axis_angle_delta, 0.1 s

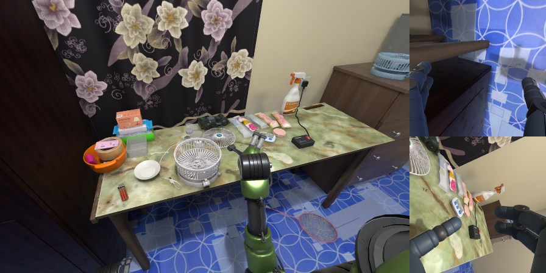R 580 -374 859, 78 -62 -5, -14 -25 96, 42, tips 0 -30 130, 12 29 131, -12 29 131. L 412 216 384, 50 -1 -87, -86 2 -50, 126, tips 0 75 145, 12 -74 147, -12 -74 147. Camera 115 -25 1299, 76 -23 -61, -29 -96 0

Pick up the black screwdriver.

right position: -0.9 -0.1 -1.2; rotation: 0.75 -0.31 -0.59 32.8; gripper: 4.2; thumb: 0.0 -0.1 0.0; index: 0.0 0.1 0.0; middle: 0.0 0.1 0.0
left position: 0.0 0.0 0.0
